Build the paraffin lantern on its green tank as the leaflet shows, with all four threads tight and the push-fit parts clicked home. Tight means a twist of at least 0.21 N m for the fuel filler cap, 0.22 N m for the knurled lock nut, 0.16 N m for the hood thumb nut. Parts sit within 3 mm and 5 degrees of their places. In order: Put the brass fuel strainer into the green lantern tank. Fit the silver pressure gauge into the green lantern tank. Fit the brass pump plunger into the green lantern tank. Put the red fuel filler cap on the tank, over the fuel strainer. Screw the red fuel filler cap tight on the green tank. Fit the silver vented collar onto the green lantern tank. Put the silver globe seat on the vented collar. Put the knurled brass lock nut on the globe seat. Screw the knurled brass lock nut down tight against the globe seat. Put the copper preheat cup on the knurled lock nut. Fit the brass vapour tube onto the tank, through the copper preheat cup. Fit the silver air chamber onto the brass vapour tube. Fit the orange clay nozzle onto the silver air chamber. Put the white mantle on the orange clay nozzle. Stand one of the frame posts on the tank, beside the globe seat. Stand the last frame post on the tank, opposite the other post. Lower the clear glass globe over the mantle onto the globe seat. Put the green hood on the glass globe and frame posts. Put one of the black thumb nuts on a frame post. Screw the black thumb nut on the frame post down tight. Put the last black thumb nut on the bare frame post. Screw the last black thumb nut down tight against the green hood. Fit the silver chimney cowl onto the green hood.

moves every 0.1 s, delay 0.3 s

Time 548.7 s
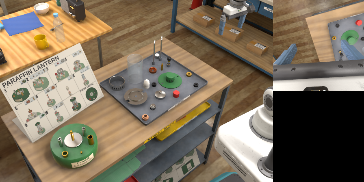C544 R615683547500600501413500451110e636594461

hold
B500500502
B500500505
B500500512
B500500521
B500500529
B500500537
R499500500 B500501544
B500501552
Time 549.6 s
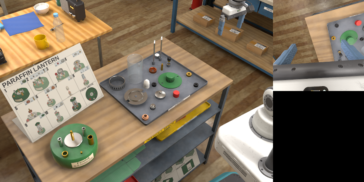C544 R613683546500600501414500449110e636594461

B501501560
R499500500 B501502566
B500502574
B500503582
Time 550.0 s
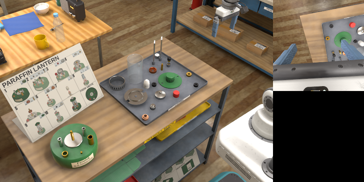C544 R602683542500600501419500442110e633594459

R500500499 B501504589
B501505593
B500504597
B500506603
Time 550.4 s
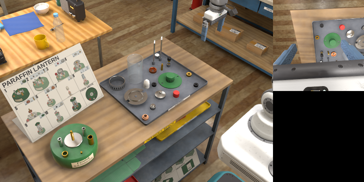C544 R583683533500600501430500429110e628594457

B502508605
B501508608
R500500500500499500500 B499507612
B501510613
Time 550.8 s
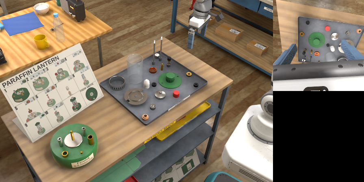C544 R562683517500600501446500416110e622594452

B502514613
B500511617
R504499502 B500511623
B503517614
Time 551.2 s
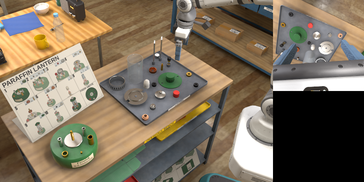C544 R543683495500600501469501405110e617594446

B503517611
B501512610
B504517610
B507523594
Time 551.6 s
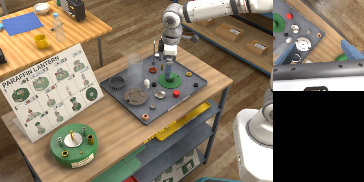C544 R529683467500600501493501400110e614594438

B501515583
R505498511 B500515591
B502522581
B499521582
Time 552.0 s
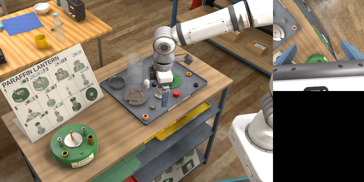C544 R522684427500600501526501403110e611594428

B496518587
B499524583
B499528572
B497524566
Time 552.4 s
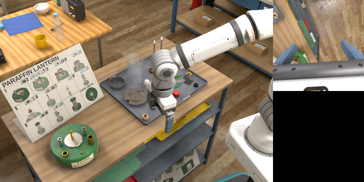C544 R525683402499600500547500412110e611594421

B496524570
B497529563
B496529563
R500500501 B497528567
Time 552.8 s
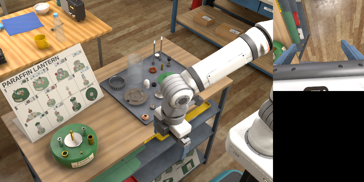C544 R530683382499600500561500421110e612594414

B499531560
B500532550
B499531544
B501532542
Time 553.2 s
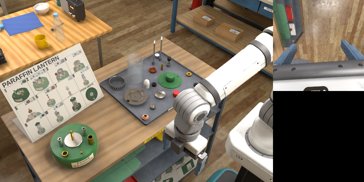C544 R538683366499600499572500431110e614594410

R500499501500501500500 B502533534
B502533528
B503533523
B505534516
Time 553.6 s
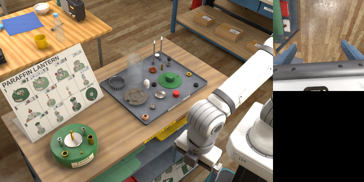C544 R544683357499600500578500437110e616594408

R500501498
hold
hold
hold
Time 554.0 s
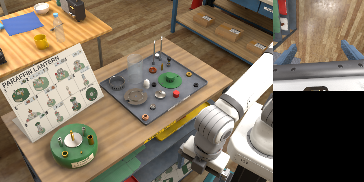C544 R547683353499600500580501440110e616594407

R500500500
hold
hold
hold
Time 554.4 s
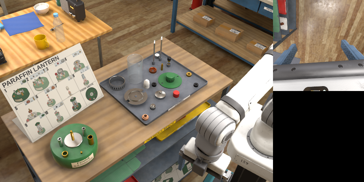C544 R547683353499600500580500440110e616594407

hold
hold
B503500501
B510500506
B523500512
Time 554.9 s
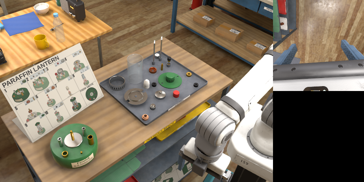C544 R546683353499600500580500440110e616594407

B535500516
B542498514
B545498522
B545499527
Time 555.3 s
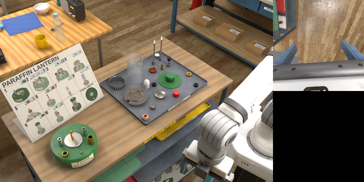C544 R547683346499600500582501442110e614594400

B543499530
B538500528
B529500523
B519501516
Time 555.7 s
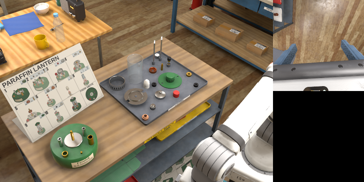C544 R540683323499600500585501447110e605594383

hold
B502503497
B500503490
B499503482
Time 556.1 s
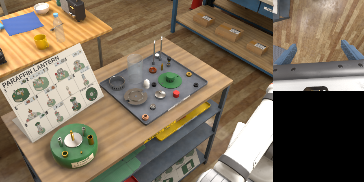C544 R539683312499600500587501451110e601594375

B499503471
R500500501 B499503462
B500502454
R499500500 B500502446
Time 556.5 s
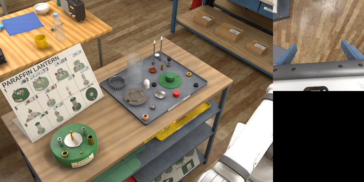C544 R537683314499600500586500449110e600594376

B501502437
R500500501 B501501429
R499500501 B501501422
B501500414
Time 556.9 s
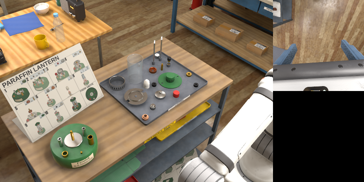C544 R530683322499600500582500442110e598594378

B501499406
B501499400
R500500501 B501499393
B501498389
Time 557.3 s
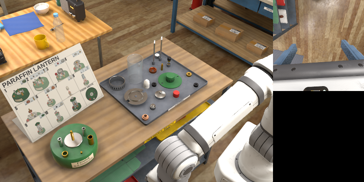C544 R519683337499600500572500430110e595594383

R500500501500501500500 B502496383
B502496380
B500496376
B503492377
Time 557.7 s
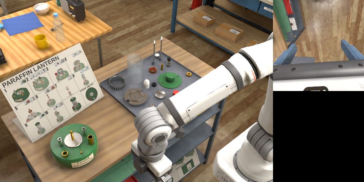C544 R508683360499600500556501417110e591594389

B504490381
B497496389
B495495386
B498487397
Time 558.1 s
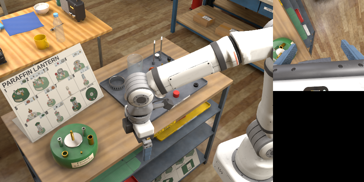C544 R497684398500600500527500404110e587594398

B499486388
B499489381
B504484385
B507481400
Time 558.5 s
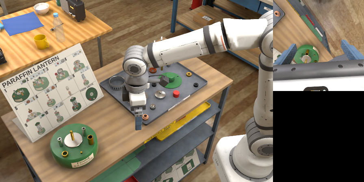C544 R501684422500600500507500400110e589594404

B503487413
B502487413
R502497495 B502482421
B500482423
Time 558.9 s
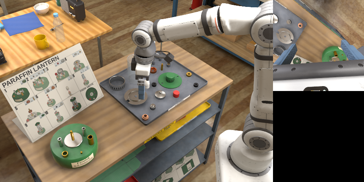C544 R511684457500600499478500402110e590594414

B498484422
B500481425
B500478436
B497480441
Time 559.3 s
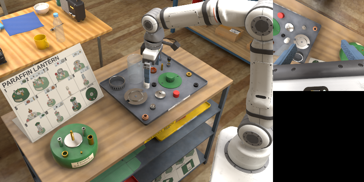C544 R522684475500600500459500409110e591594419

R501497494 B498479443
B499476455
B498477463
R499500498500499500500 B497478468
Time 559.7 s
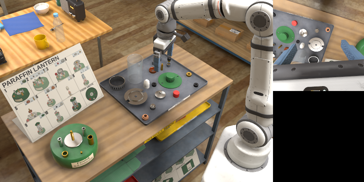C544 R536682489500600501444501417110e594594424

B497476476
B496476484
hold
hold
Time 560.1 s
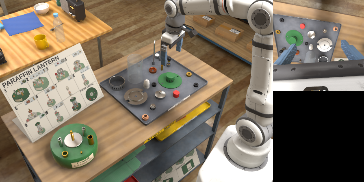C544 R541683496500600501439500421110e595594426

hold
hold
hold
hold
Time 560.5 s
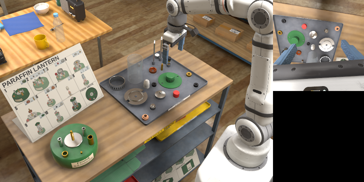C544 R542683498500600501438500421110e595594426

hold
B500500500
B504500497
B509500489
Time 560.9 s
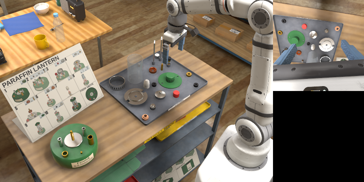C544 R542683498500600501438500421110e595594426

B518500477
B529499469
R499501503 B537499463
B542500457
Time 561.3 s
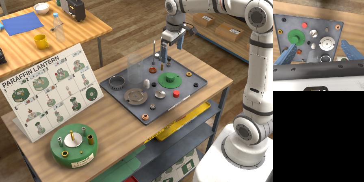C544 R541683502500600501436500423110e591594431

B544499453
B542498452
B536498456
B528498466
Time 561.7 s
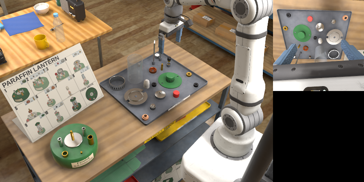C544 R540683519500600501429500429110e582594445

B519496482
R500500499
hold
hold
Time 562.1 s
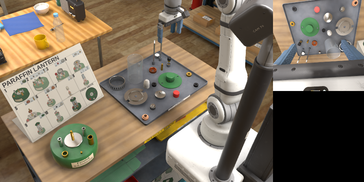C544 R542683537500600500421500438110e576594455

hold
hold
hold
hold
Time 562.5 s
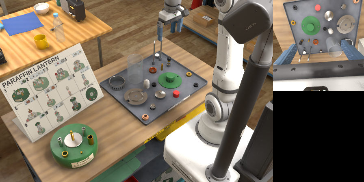C544 R542683537500600501421500438110e576594455

hold
hold
hold
R500498500 B500500500
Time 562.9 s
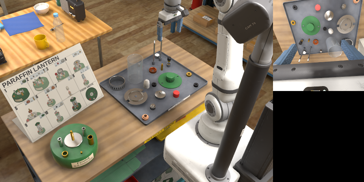C544 R542683537500600501421500438110e576594455

R498491502
R495486507
R488495516
R480512525500501500460
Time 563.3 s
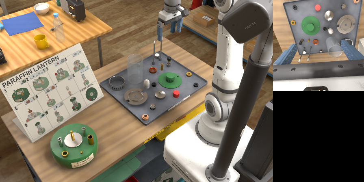C544 R542682537500600501421500438110e576594455

R474525532500501500460
R473530534500501500460
R474532533500501500460
R473532534500501500460
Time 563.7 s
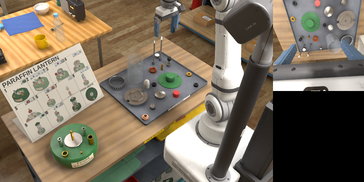C544 R534685547500600501421500439106e571597465

R472532535500501500460
R473533534500501500460
R474534533501501501460
R476536531501501501500
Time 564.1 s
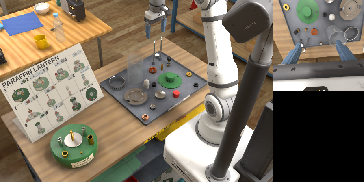C544 R524696559501600500420500440075e561607483

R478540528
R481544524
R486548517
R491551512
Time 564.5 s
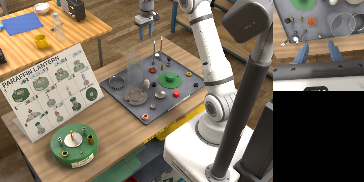C544 R514711572500600500419500441039e552620497

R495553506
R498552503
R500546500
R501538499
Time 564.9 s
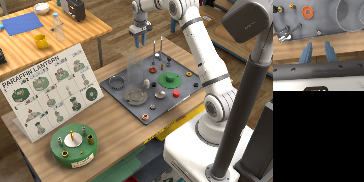C544 R508732579500600500419500441030e547633507

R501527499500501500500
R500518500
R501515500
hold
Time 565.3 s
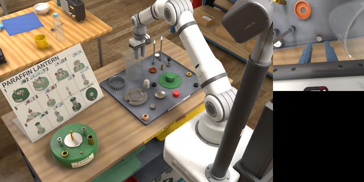C544 R508750580499600500419499441030e545640511

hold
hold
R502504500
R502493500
